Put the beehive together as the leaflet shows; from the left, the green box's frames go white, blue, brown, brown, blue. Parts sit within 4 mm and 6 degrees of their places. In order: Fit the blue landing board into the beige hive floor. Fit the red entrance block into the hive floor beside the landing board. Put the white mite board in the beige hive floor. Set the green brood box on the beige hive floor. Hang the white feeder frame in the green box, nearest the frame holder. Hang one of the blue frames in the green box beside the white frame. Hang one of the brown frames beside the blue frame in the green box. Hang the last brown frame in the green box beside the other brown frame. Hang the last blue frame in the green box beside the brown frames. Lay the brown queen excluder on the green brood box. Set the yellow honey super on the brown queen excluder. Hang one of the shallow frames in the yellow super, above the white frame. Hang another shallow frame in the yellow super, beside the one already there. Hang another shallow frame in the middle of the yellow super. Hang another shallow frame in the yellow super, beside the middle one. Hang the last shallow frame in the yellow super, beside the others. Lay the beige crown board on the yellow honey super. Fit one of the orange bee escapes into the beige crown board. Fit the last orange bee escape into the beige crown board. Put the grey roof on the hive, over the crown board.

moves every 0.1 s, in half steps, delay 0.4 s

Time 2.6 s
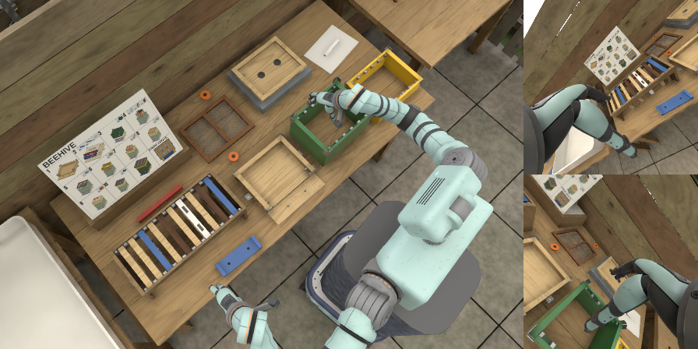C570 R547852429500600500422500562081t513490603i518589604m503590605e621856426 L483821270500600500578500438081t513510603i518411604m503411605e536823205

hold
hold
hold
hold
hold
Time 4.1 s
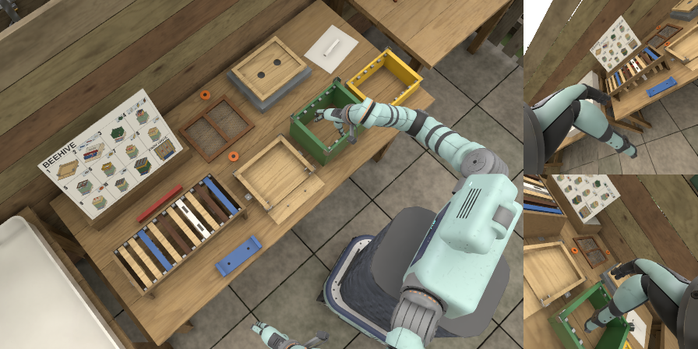C570 R550853419500600500416500554081t513490603i518589604m503590605e625855425 L503822254500600500584500446081t513510603i518411604m503411605e559823197

R503548501e512504534 L500548500e506538500
R502542499e506508530 L502542499e503538501
R502542499e505510526 L502544499e504540501
R503538501e502510525 L502538499e503538501
R502540499e502510525 L502540499e503538501
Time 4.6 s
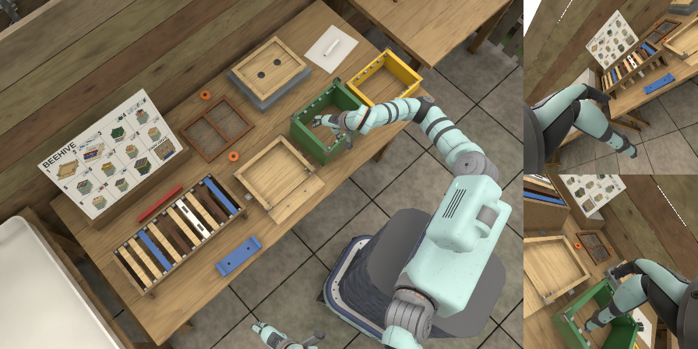C570 R550866419501600499416501554081t513490603i518589604m503590605e630854436 L502835255501600500584499446081t513510603i518411604m503411605e561830196

R502542499e501510523 L502542499e503540503
R502536499e501508521 L504538499e503538503
R504532499e501504521 L504536499e507534502
R504530499e501498521 L504532499e507530502
R504520499501500502500e498494520 L506522498501500502500e507526502
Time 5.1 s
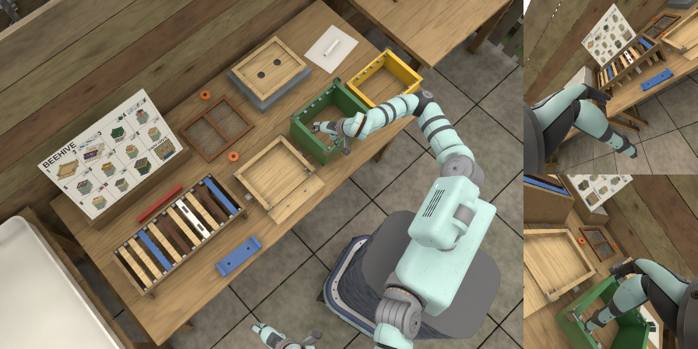C570 R550878419501600499416501554081t513490603i518589604m503590605e630857443 L502847255501600500584499446081t513510603i518411604m503411605e562842196

R504504499e502484512 L505508496e511508501
Re501482504 L506500498
hold
hold
hold
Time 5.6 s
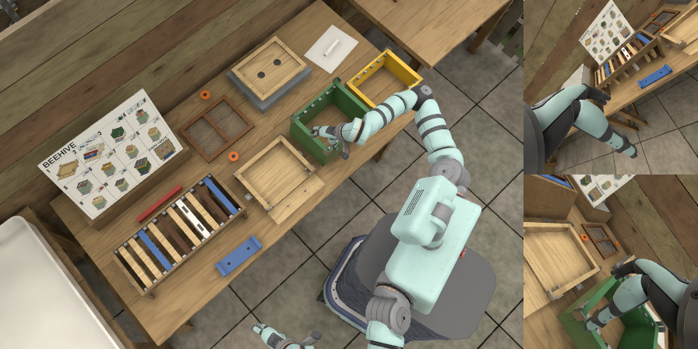C570 R550884419500600500416500554081t513490603i518589604m503590605e630856448 L502854255500600500584500446081t513510603i518411604m503411605e564849197

L500502500
B498493500
B494480499
B490466499
B488456498
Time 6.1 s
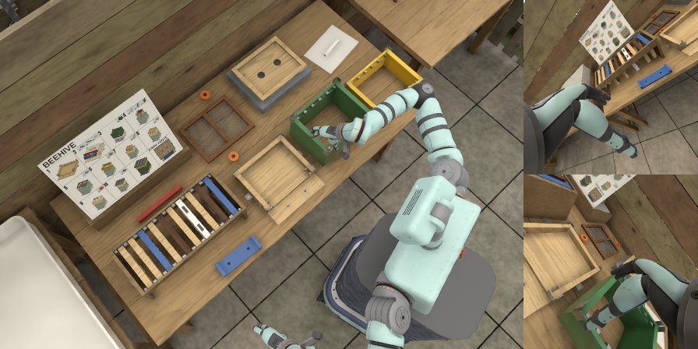C570 R550884419500600500416500554081t513490603i518589604m503590605e631855448 L503853254500600500584500446081t513510603i518411604m503411605e565848196

B487452498
B488456498
B490467499
B494481500
hold
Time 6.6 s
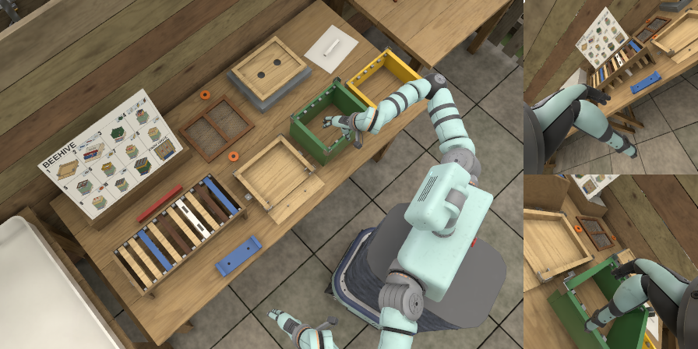C570 R566884433500600500416500555081t513490603i518589604m503590605e646855461 L518853269500600500584500446081t513510603i518411604m503411605e579848210

R496500493
hold
hold
hold
hold
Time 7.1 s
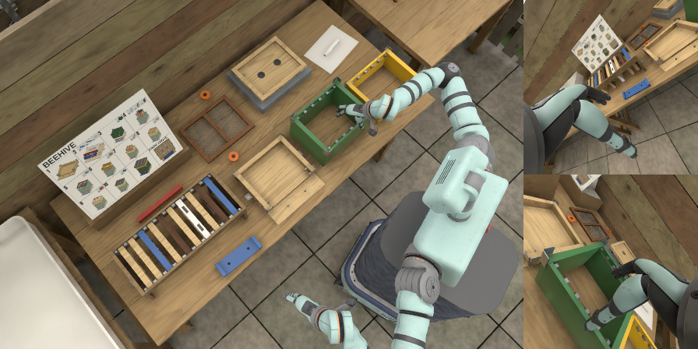C570 R573884439500600500416500555081t513490603i518589604m503590605e654855468 L525853275500600500584500446081t513510603i518411604m503411605e586848216

hold
hold
hold
hold
L501500497
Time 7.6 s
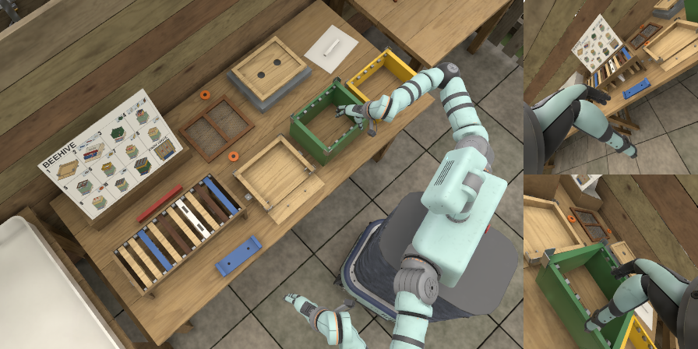C570 R574884439500600500416500555081t513490603i518589604m503590605e654855468 L525853275500600500584500446081t513510603i518411604m503411605e586848216

L493504492503498501500
L479512482505496502500e494526502
L462522471510492505500e494546502
L446536461513490506500e489560506
L433554460514490504500e480576515
L422578465515490501500e471588525
L415600481513494500500e464594536
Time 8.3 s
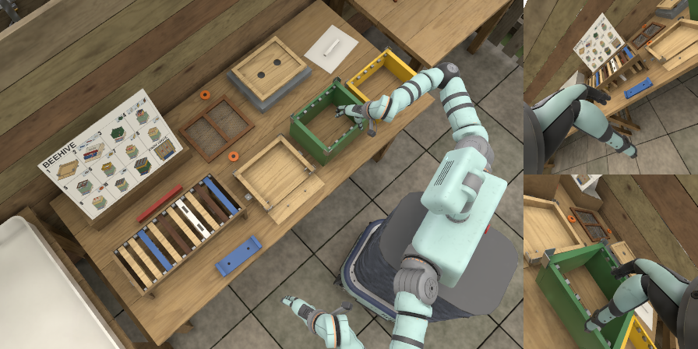C570 R574884439500600500416500555081t513490603i518589604m503590605e654855468 L521855272499600503585502448081t513510603i518411604m503411605e585854217

L411620505510498499500e451602553
L410632539508504497500e439598570
L415636578503512497500e432590585
L425630613497520497500e426578599
L436614639491526499500e425560608
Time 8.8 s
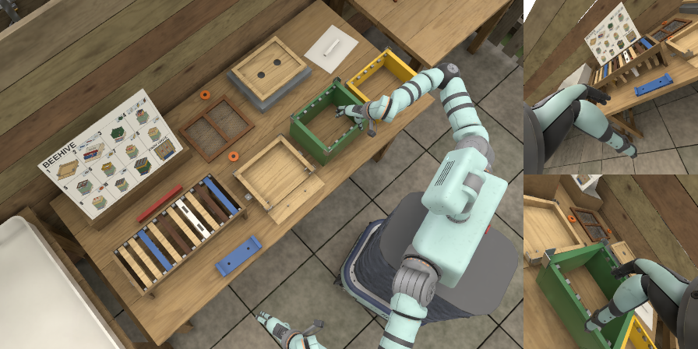C570 R574884439500600500416500555081t513490603i518589604m503590605e654855468 L500876264498599516589509455081t513510603i518411604m503411605e576878225

L449592653488530502500e430542609
L464570654485530505500e438526604
L475548642484530510500
L484528620487526511500
L493516589490520508500
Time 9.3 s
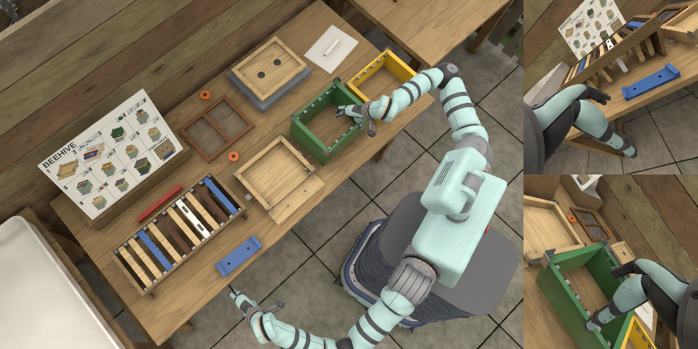C570 R573884439500600500416500555081t513490603i518589604m503590605e654855468 L479911292505599514580504440081t513510603i518411604m503410605e556896252

L497508554494512506500
L500502523498506505500
hold
hold
L503516501t500499500i500501500m500501500
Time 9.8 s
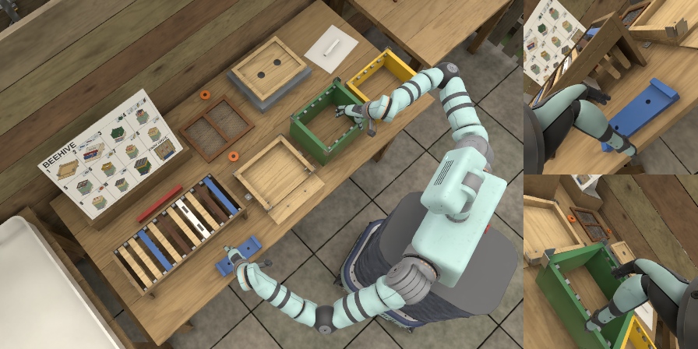C570 R573884439500600500416500555081t513490603i518589604m503590605e654855468 L473921324501600501563500423081t513510603i518411604m503410605e546897271

L503534503t500495501i500505501m500505500
L503544501500502500500t500496501i500505501
L503546501t500492501i500507501m500505500
L502536499i500505500m500505500
L502522499t500497500i500502500m500501500
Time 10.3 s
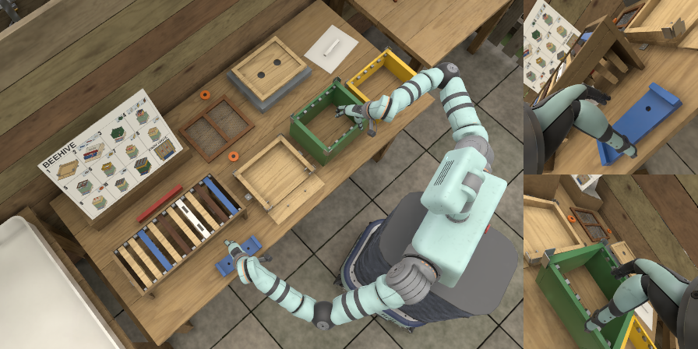C570 R574884439500600500416500555081t513490603i518589604m503590605e654855468 L473924326500600500562500422081t513510604i518412605m503411605e547899272

L502512499t500493501i500504501m500503500
L502506499t500499500i500501500
Lt500496500i500503500
Lt500491500i500506500m500503500
Lt500502500i500499500m500501500
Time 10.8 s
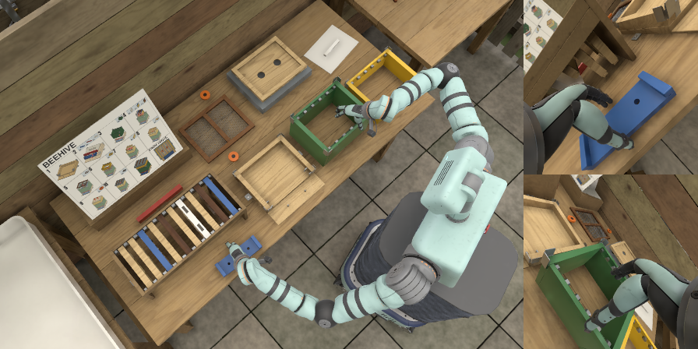C570 R574884439500600500416500555081t513490603i518589604m503590605e654855468 L473933326500600500561500421070t513501605i518420605m504418605e549901273

hold
L500500500
Lt500503499
Lt500498499i500503499m500505500
hold
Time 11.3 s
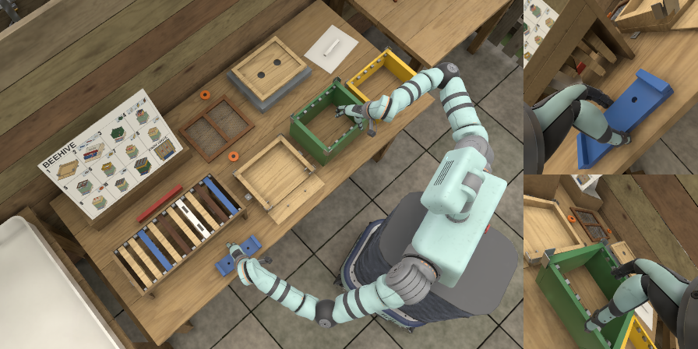C570 R574884439500600500416500555081t513490603i518589604m503590605e654855468 L473933326500600500561500421062t513496605i518423606m504421605e549902273

Lt500495500i500504500m500505500
Lt500494500i500506500m500505500
Lt500494500i500506500m500505500
Lt500495500i500505500m500505500
Lt500499500i500501500m500501500
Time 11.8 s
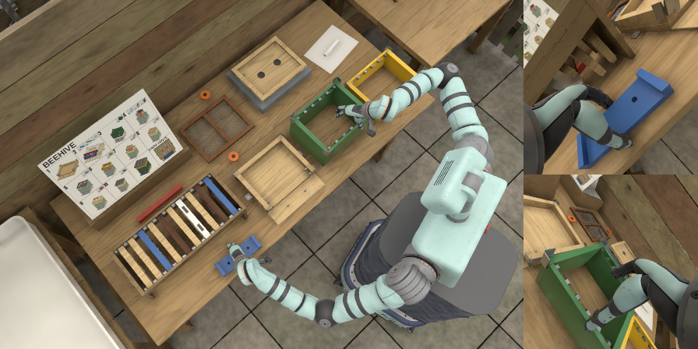C570 R574884439500600500416500555081t513490603i518589604m503590605e654855468 L473934326500600500561500421061t513498604i518424605m504425605e549901273

Lt500493500i500504500m500501500
Lt500486500i500508500m500503500
Lt501481498i500511499m500505499
L502488499m500506499
L502470499i500512499m500507499
L502446499
L502420499
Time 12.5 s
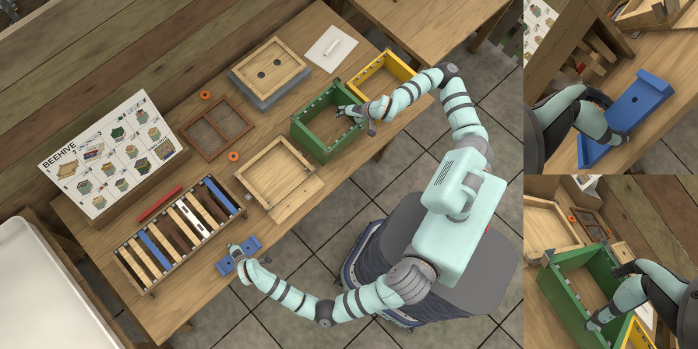C570 R574884439500600500416500555081t513490603i518589604m503590605e654855468 L473934326500600500561500421051t513493605i518429605m504428605e549901273

L511410507
L525412523e480476498
L543432540500498500500e487488506
L563464559e498502511
L573486570500498500500e504512518
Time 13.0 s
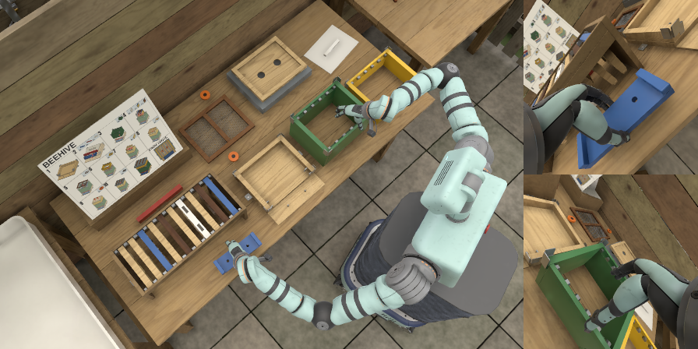C570 R573884439500600500416500555081t513490603i518589604m503590605e654855468 L474917327500600500562500421051t513492604i518429605m504429605e545896270

L574496574e504516524
L574500574502498499500e502516531
L576500573e502516535
L576500573501498497500e502514542
L574498574e502512548
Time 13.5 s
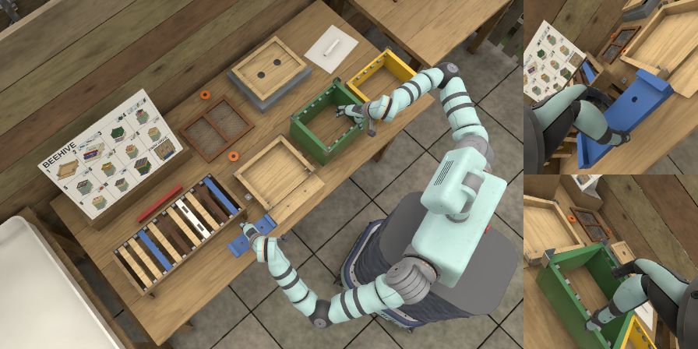C570 R574884439500600500416500555081t513490603i518589604m503590605e654855468 L490907343499600499563500422051t513492604i518429605m504429605e544896274

L575500571500498500500e501512552
L576500573e502512556
L573510572502498499500e509514558
L570524567e519520555
L557546554
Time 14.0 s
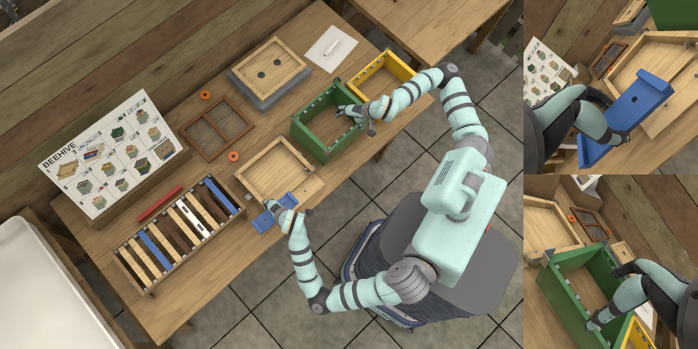C570 R574884439500600500416500555081t513490603i518589604m503590605e654855468 L510907364499600500565500424051t513492604i518429605m504429605e545900286

L538570538
L524570519500500500500
L510552505
L503530501
L502516499
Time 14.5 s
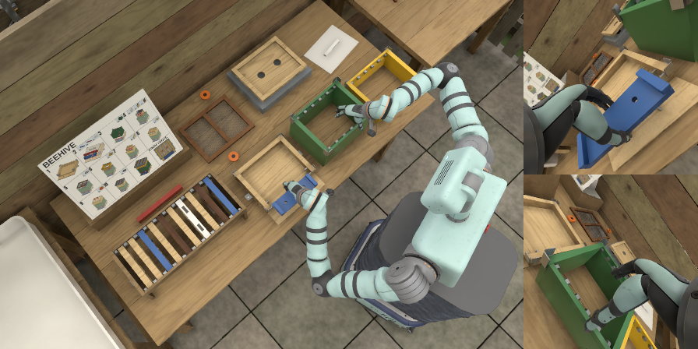C570 R574884439500600500416500555081t513490603i518589604m503590605e654855468 L526915380500600500566500425051t513492604i518429605m504429605e548905297

L501506497
hold
L499500498
hold
hold
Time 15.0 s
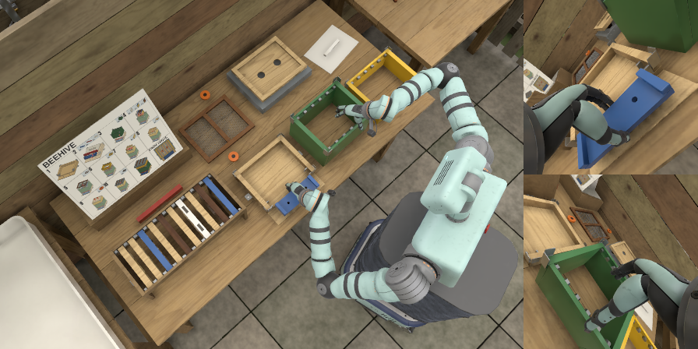C570 R574884439500600500416500555081t513490603i518589604m503590605e654855468 L528926382499600500566500425051t513492604i518429605m504429605e553909296

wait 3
L501498497
hold
hold
L502510499
L501520497501498497500
L503520497502498499500
L503516497504500505500
L503510497510500509500
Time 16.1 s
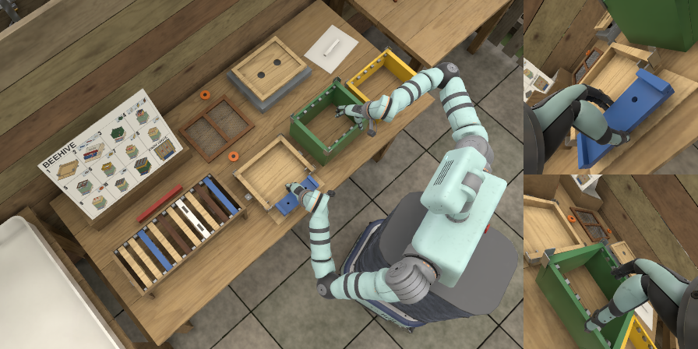C570 R574884439500600500416500555081t513490603i518589604m503590605e654855468 L528926382499600500566500425051t513492604i518429605m504429605e553909296

L505504496515500512500
L505502496515500512500
L503502497511500509500
L501502497
L501502497503500501500
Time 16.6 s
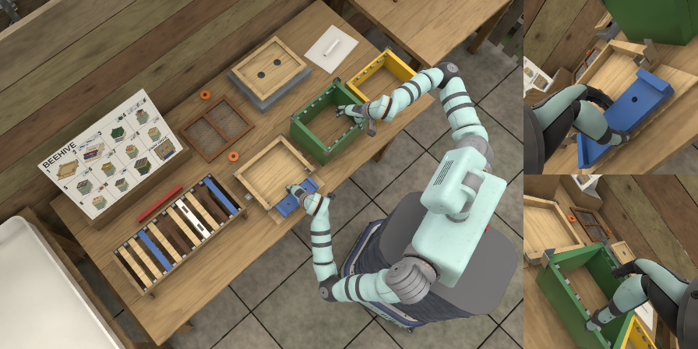C570 R574884439500600500416500555081t513490603i518589604m503590605e654855468 L528930382497600504566505425051t513492604i518429605m504429605e555911293

L502502499501500502500
hold
hold
hold
Lt501491500i499506500m500503500
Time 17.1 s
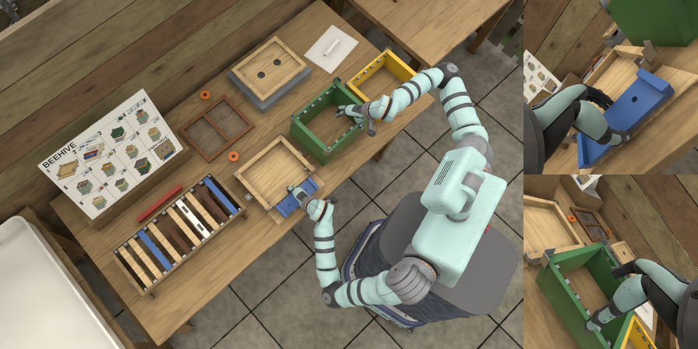C570 R574884439500600500416500555081t513490603i518589604m503590605e654855468 L528931381490599512566516426051t513492604i518429605m504429605e558913288

Lt501500500i500501500m500501500
Lt500501500i500499500m500499500
Lt500501500i500498500m500498500
Lt500501500i500497500m500497500
Lt500502500i500497500m500497500
Lt499506500i500494500m500495500
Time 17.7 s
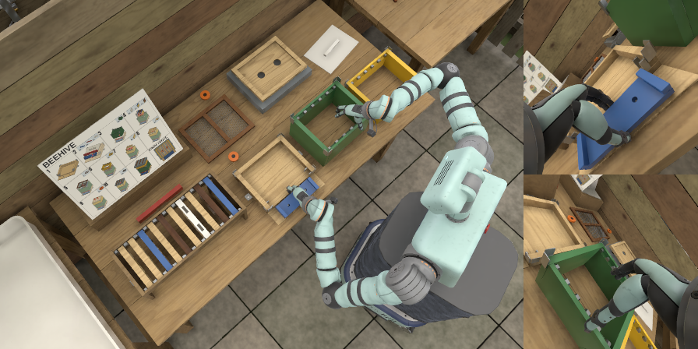C570 R574884439500600500416500555081t513490603i518589604m503590605e654855468 L528931381489599512565516426054t513495604i518428605m504428605e558913288

hold
Lt500503500i500497500
Lt500501500
L501490497
L501472497
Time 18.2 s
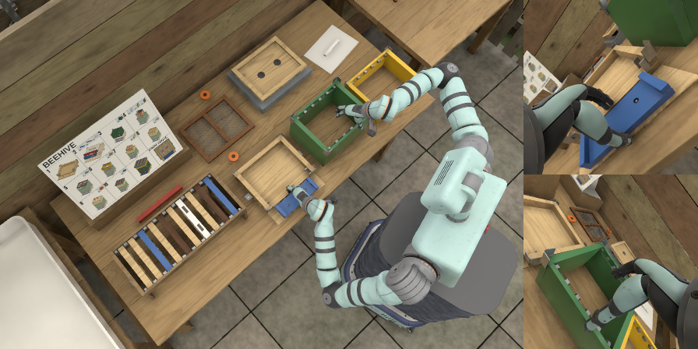C570 R574884439500600500416500555081t513490603i518589604m503590605e654855468 L528931381489599512565516426062t513498605i518423605m504423606e558913288

L502454499
L500436500
L500420494500502500500
L501408485500504500500
L498406469497508499500e460464507
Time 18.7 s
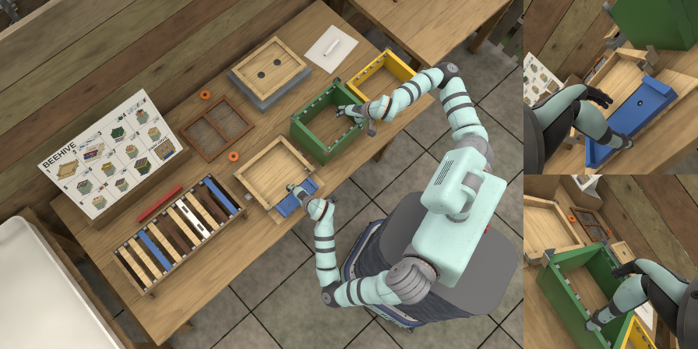C570 R574884439500600500416500555081t513490603i518589604m503590605e654855468 L528925381490599512566516426066t513500605i518421605m504422605e557912290

L496412451495512498500
L496416440495516498500
L496420434495518498500
L496422432495518498500
L496420432495518498500
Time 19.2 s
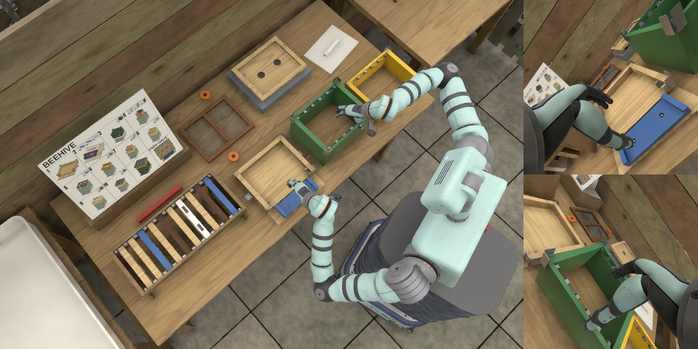C570 R574884439500600500416500555081t513490603i518589604m503590605e654855468 L528903376491599511562515423066t513500605i518421605m504422605e550907293

L496420432492518496500e465426447
L496420432492518496500e472426448
L496422432494518496500e479426446
L494422432494518496500e486426446
L494420432495518498500e493426448
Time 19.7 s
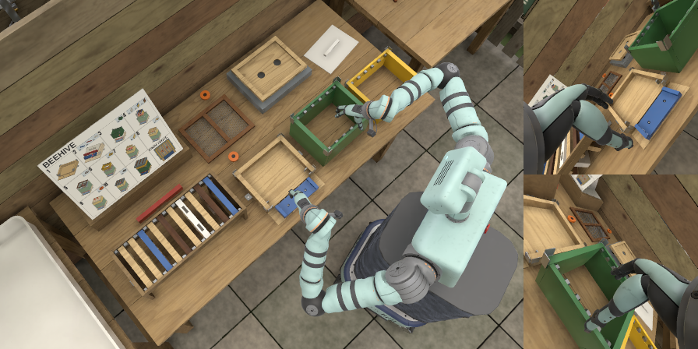C570 R574884439500600500416500555081t513490603i518589604m503590605e654855468 L527881358494599508548510413066t513500605i518421605m504422605e538891281

L496420432495518498500e498426450
L496422434494518496500e501430455
L495426436494516496500e506432462
L497440448495514498500
L500458464497510499500
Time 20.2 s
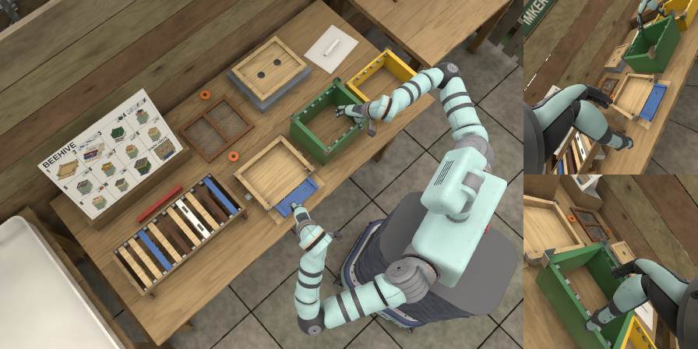C570 R574884439500600500416500555081t513490603i518589604m503590605e654855468 L525856338498600503531504405066t513500605i518421605m504422605e533867264

L501476478
L501488489498502501500
L501494496
L501498497
hold
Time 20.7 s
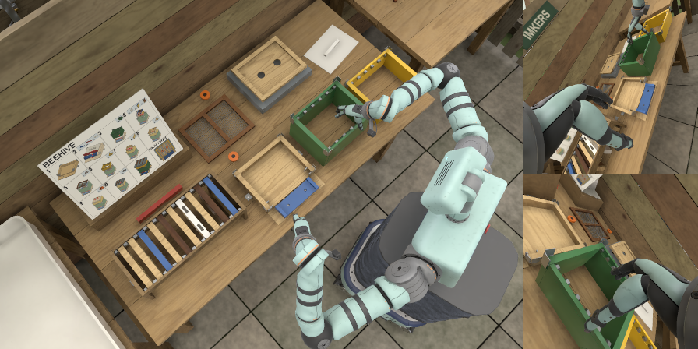C570 R574884439500600500416500555081t513490603i518589604m503590605e654855468 L524842325500600501520501402066t513500605i518421605m504422605e535854256

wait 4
L503502501
hold
hold
hold
B501501500
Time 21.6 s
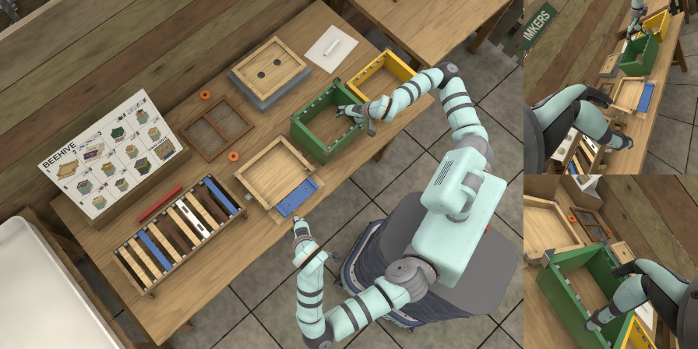C570 R574884439500600500416500555081t513490603i518589604m503590605e654855468 L524841325500600500519500402066t513500605i518421605m504422605e536853256

B504506500
B508512500
B512519499
B516525499
B520531500
B523536500
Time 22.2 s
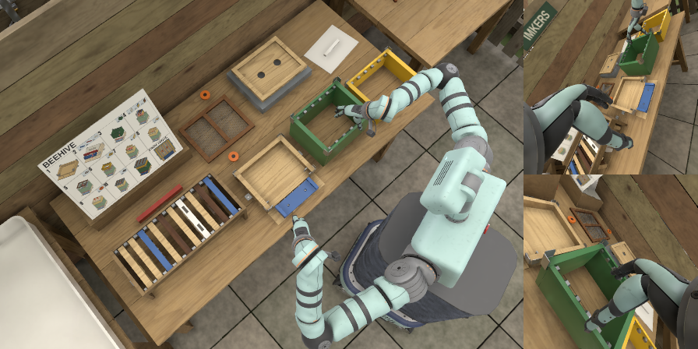C570 R571884438500600500416500555081t513490603i518589604m503590605e651855466 L522841324499600500519500402066t513500605i518421605m504422605e533853255

B526540499
B529544499
B532549499
B534552499
B536555499
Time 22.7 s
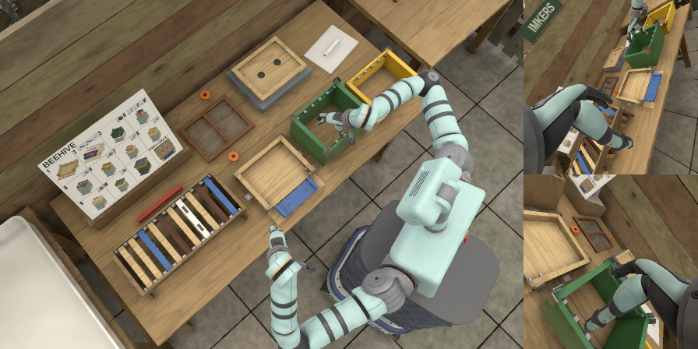C570 R551884429500600500416500555081t513490603i518589604m503590605e632855458 L502841316500600500519500402066t513500605i518421605m504422605e513853246

B537557499
L501500497 B537558499
B537558499
B538558499
B537557499
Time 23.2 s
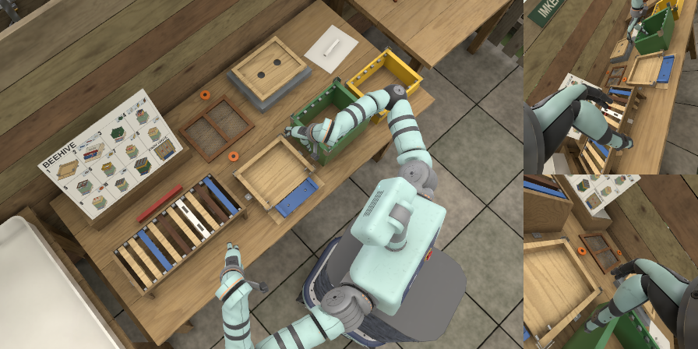C570 R519884415500600500417500555081t513490603i518589604m503590605e600855444 L469841302500600500519500402066t513500605i518421605m504422605e480853233

B536555499
B535553499
L504500501500500500500 B533550499
L504500501 B530547499
B527543500
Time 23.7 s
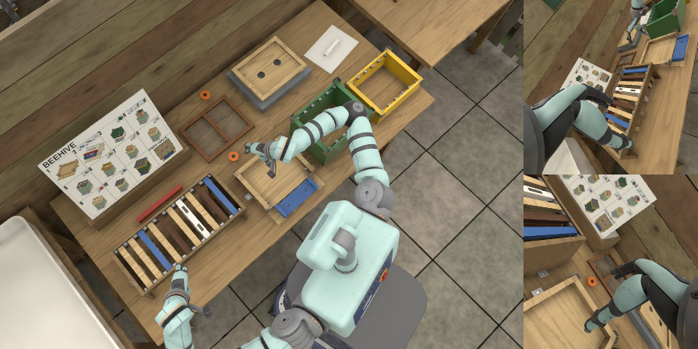C570 R485884400500600500417501556081t513490603i518589604m503590605e566855428 L434841287500600500518500402066t513500605i518421605m504422605e445853218

B524538500
B521532499
B518526499
B514521500
B509515500
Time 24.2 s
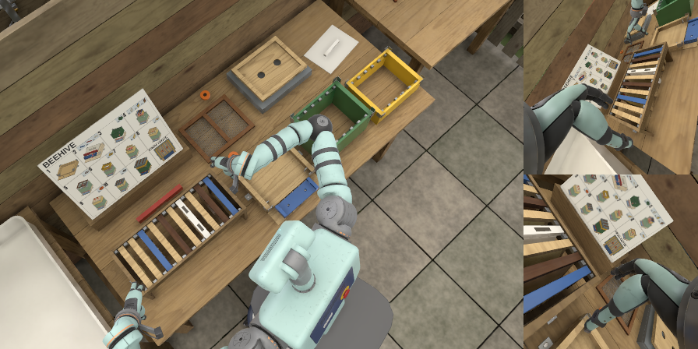C570 R457884388500600500417500556081t513490603i518589604m503590605e538855416 L406842275500600500518500402066t513500605i518421605m504422605e417853206

B505508500
hold
hold
hold
hold
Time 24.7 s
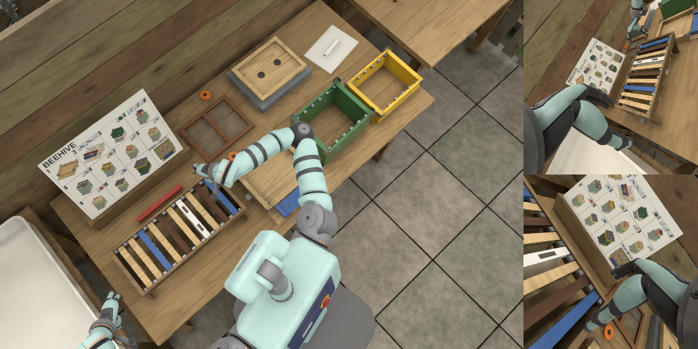C570 R446884383501600500417501556081t513490603i518589604m503590605e527855412 L395842270500600500518500402066t513500605i518421605m504422605e406853201

hold
R482504496497502497500t500504501i500496501m500496500
R458510493494506494500t500510501i500490501m500490500
R431516490490510491500t500511501i500488501m500488500
R411522486489512487500t500513500i500488500m500488500
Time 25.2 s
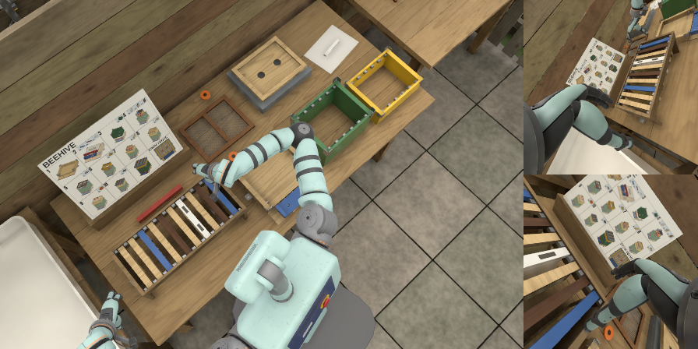C570 R446884384500600500417500556081t513490603i518589604m503590605e527855412 L395841271500600500518500402066t513500605i518421605m504422605e406853201

R400524486488514485500t500511500i500489500m500488500
R397524485487514486500t500511500i500489500m500488500
R397528485487514486500t500513500i500489500m500488500
R402536485487514486500t500505500i500495500m500494500
R411554486488514489500t500508499i500495499m500498499
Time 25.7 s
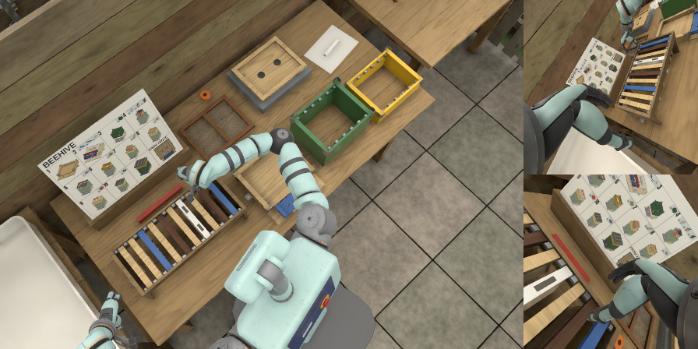C570 R429888381510599491423513562060t513503605i518574606m503576605e511857407 L395841271500600500518500402066t513500605i518421605m504422605e406853201

R424572488491512493500t500500499i500497500m500498500
R449584492494508496500t500503500i500496500m500495500
R471588495497504499500t500503500m500496500
R487570498500502500500t500507499i500495499m500498499
R498546501t501518496i500488497m500495499
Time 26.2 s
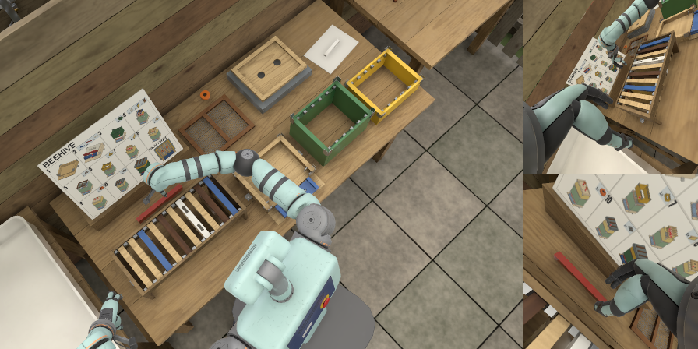C570 R403900377523594476435533568035t513516604i518562605m503564605e483859389 L395841271500600500518500402066t513500605i518421605m504422605e406853201

R503528501t500499500i500499500m500500501
R502514499t500505500i500497500m500497500
R502504499t499492502i500507501m500501500
Rm500501500
hold
